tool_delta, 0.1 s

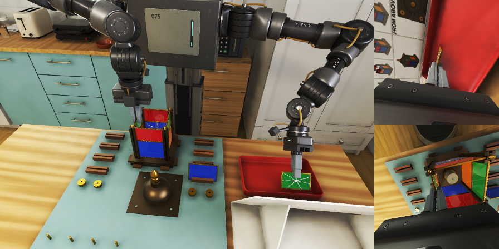R -163 446 583, 0 100 0, 100 0 -9, 4. L 356 568 453, -6 72 -69, 6 69 72, 3. Base. Camera 610, 0 63 78, 100 -1 0

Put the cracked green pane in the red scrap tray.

R500499500500500500518 L500500500500500500519 B500500500
